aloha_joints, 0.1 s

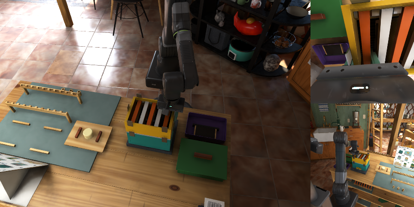R joints -19 31 83 0 65 18, 545 94 1044, 0 0 -100, 0 -100 0, 39. Torso joints 489. Base. Camera 1162 173 1893, -62 -15 -77, -22 98 -1
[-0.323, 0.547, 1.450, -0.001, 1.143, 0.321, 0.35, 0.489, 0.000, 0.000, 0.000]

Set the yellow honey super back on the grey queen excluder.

[-0.325, 0.514, 1.414, -0.010, 1.210, 0.328, 0.49, 0.489, 0.000, 0.000, 0.000]
